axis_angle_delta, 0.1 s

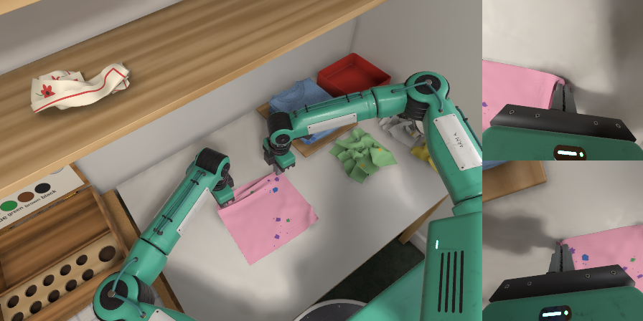R 614 -94 24, 0 1 -100, -100 4 0, 3. L 615 119 26, 0 0 -100, 100 -1 0, 2. Base. Camera 134 279 938, 52 -26 -81, -53 -84 -7

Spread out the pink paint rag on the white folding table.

right position: 0.8 0.9 0.2; rotation: -0.42 -0.12 0.90 1.1; gripper: 0.0
left position: 0.9 1.0 0.0; rotation: 0.37 -0.91 -0.20 0.1; gripper: 0.1
base: 0.0 0.0 0.0
